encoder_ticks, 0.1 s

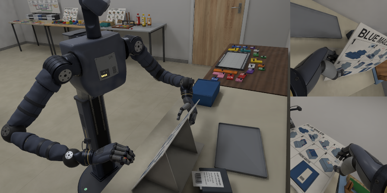R joints -17 48 -8 113 -20 20 62, 473 -215 909, 64 53 -56, 43 36 83, 25, tips 15 27 124, 21 67 126, 4 67 125, -12 67 121, -28 70 110. L joints -1 41 -9 115 66 -59 68, 461 168 876, -4 -90 -43, -84 -20 50, 31, tips 15 -24 125, 21 -69 125, 4 -69 125, -12 -70 122, -27 -72 109. Torso joints 699. Base. Camera 990 -619 1543, -62 62 -48, 73 68 -6
1856,2597,1957,3330,1815,2277,2754,25,15,27,124,21,67,126,4,67,125,-12,67,121,-28,70,110,2041,2513,1943,3361,2799,1377,2826,31,15,-24,125,21,-69,125,4,-69,125,-12,-70,122,-27,-72,109,699,0,0,2048

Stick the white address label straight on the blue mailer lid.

1856,2597,1957,3329,1815,2277,2754,25,15,27,125,21,67,126,4,67,126,-12,67,121,-28,70,110,2041,2514,1943,3361,2798,1377,2826,25,15,-29,125,21,-65,125,4,-65,125,-12,-65,122,-27,-68,109,699,0,0,2048
